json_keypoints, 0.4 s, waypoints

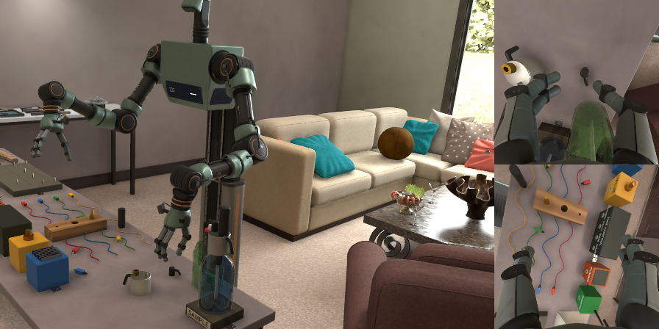R 595 -135 263, 16 37 -92, 91 30 28, 126, tips 0 -75 146, 12 74 147, -12 74 147. L 492 447 79, 13 -7 -99, -98 -14 -12, 48, tips 0 33 146, 12 -32 147, -12 -32 147. Base. Camera 1283 1512 720, -69 -68 -26, -71 70 7
{"right": {"points": [576.2, -179.0, 373.3, 528.8, -156.8, 242.9, 662.1, -113.0, 283.8], "thumb": [0.0, -74.9, 145.6], "index": [11.5, 73.6, 146.7], "middle": [-11.5, 73.6, 146.7]}, "left": {"points": [476.2, 456.1, 197.9, 458.2, 442.7, 75.2, 525.4, 452.0, 83.3], "thumb": [0.0, 33.4, 145.8], "index": [11.5, -32.0, 147.0], "middle": [-11.5, -32.0, 146.7]}, "base": [0.0, 0.0, 0.000]}

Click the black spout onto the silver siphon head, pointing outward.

{"right": {"points": [576.2, -179.4, 373.2, 528.7, -157.1, 242.9, 662.0, -113.3, 283.7]}, "left": {"points": [482.5, 442.4, 189.6, 448.3, 438.4, 69.7, 516.3, 445.8, 69.6], "thumb": [0.0, 32.7, 145.8], "index": [11.5, -32.1, 146.9], "middle": [-11.5, -31.6, 146.5]}, "base": [-0.1, 0.0, 0.000]}
